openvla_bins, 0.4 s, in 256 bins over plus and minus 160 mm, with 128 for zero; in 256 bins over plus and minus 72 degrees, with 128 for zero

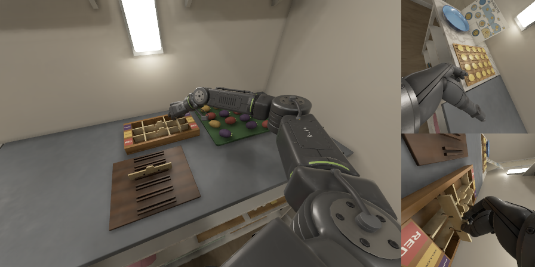R -117 -78 716, -26 18 95, -93 24 -30, 1, tips 13 32 104, 20 45 105, 5 45 105, -9 35 47, -18 35 43. L -708 291 127, 19 -44 87, 87 -34 -36, 81, tips 13 10 103, 18 -89 104, 3 -90 105, -11 -90 102, -24 -88 86. Base. Head -33 42. Camera 1358, 0 -74 -67

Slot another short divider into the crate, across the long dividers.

129 132 130 126 129 129 0 128 128 128 128 128 128 128 128 128 128 128 128 128 128 128 128 128 128 128 128 128 255 128 128 128 128 128 128 128 128 128 128 128 128 128 128 128 128 128 128 128 128
